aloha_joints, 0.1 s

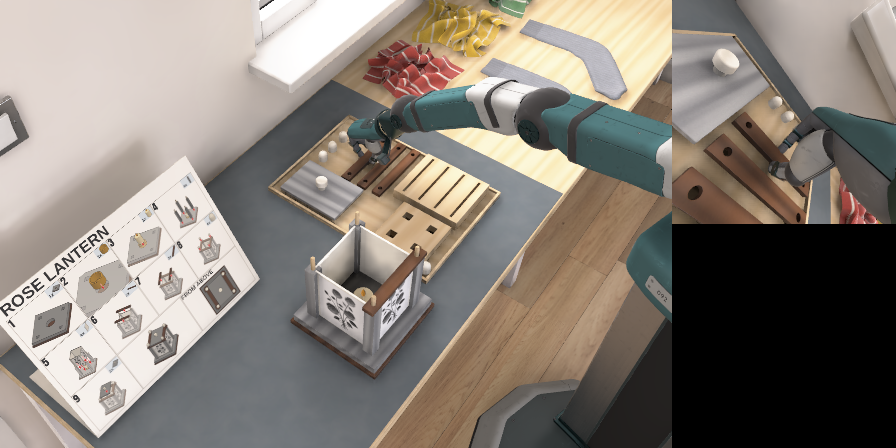R joints 88 97 32 12 -16, 97 -746 20, -17 -5 -98, 27 -96 1, 7, tips 15 31 124, 15 63 125, 7 44 68. Torso joints 780. Base. Camera 849 151 1197, -38 -51 -77, -80 60 -1
[1.528, 1.697, 0.557, 0.216, -0.287, 0.08, 0.015, 0.031, 0.124, 0.015, 0.063, 0.125, 0.007, 0.044, 0.068, 0.780, 0.000, 0.000, 0.000]

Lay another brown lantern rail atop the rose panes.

[1.529, 1.678, 0.589, 0.207, -0.287, 0.00, 0.016, 0.039, 0.122, 0.017, 0.054, 0.123, 0.007, 0.044, 0.065, 0.780, 0.000, 0.000, 0.000]
